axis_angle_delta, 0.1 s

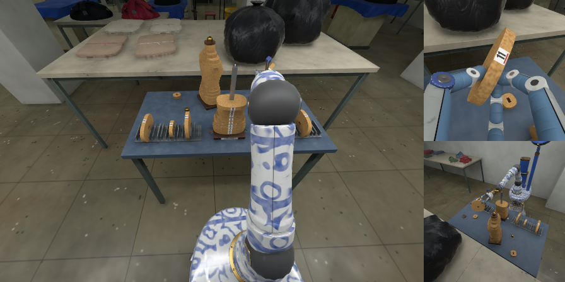R 748 -217 253, 87 -42 -26, -50 -76 -43, 10, tips 0 -21 147, 6 7 143, -5 7 143. Base. Head -7 49. Camera 18 142 644, 66 -8 -75, -12 -99 0

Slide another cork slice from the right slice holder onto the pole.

position: -2.3 1.6 3.2; rotation: 0.52 -0.83 -0.22 13.8; gripper: 0.0; thumb: 0.0 2.0 -1.0; index: -1.4 -1.2 -1.1; middle: 1.4 -1.2 -1.2
base: 0.0 0.0 0.0
head: 0.1 0.0
